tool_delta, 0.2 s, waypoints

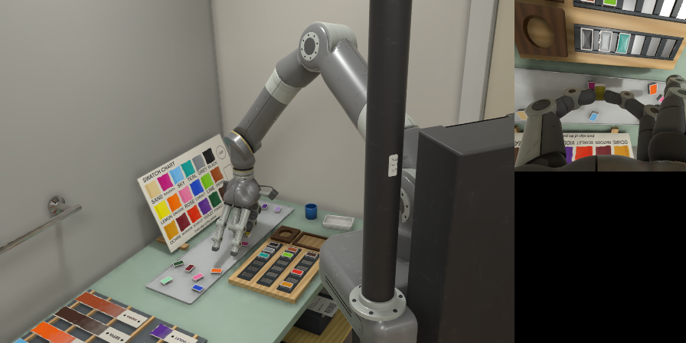R -83 782 1287, -5 100 -7, -46 -8 -88, 11, tips 0 -19 158, 30 114 166, 0 15 160, -30 112 167. Base. Camera 843, -3 41 91, 100 6 0

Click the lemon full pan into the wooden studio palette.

R614612514498502497489t500502499i500496502m500497499r500498501 B500500500
